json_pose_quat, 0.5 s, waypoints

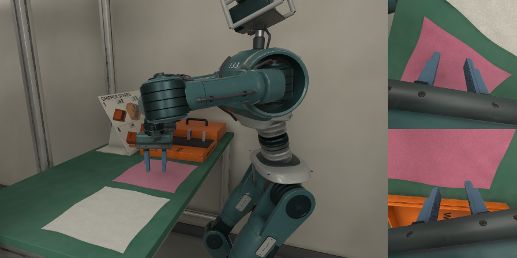R 371 -111 72, 0 1 -100, 100 -5 0, 42. L 376 97 67, -1 0 -100, 100 -4 -1, 42. Base. Camera 278 866 389, -3 -97 -24, -100 3 0
{"right": {"position": [0.371, -0.111, 0.072], "rotation": [0.003, -0.723, -0.691, -0.002], "gripper": 0.042}, "left": {"position": [0.376, 0.097, 0.067], "rotation": [0.004, -0.721, -0.693, 0.002], "gripper": 0.042}, "base": [0.000, 0.000, 0.000]}

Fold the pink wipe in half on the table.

{"base": [0.014, 0.072, -0.213]}
